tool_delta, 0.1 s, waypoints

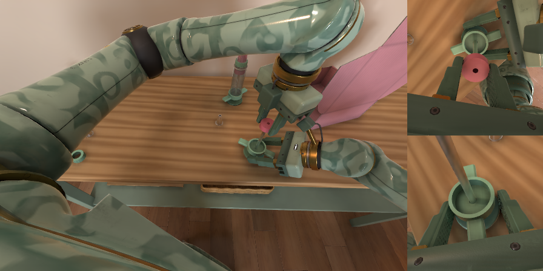R 150 420 249, -74 53 40, 48 0 88, 58. L 147 301 249, -1 100 1, 45 1 -89, 32. Base. Head 29 54. Camera 436, 0 81 58, 100 0 0

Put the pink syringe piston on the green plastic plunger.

R500500500500499500490 L500500500500501558490 B500501499 E499500
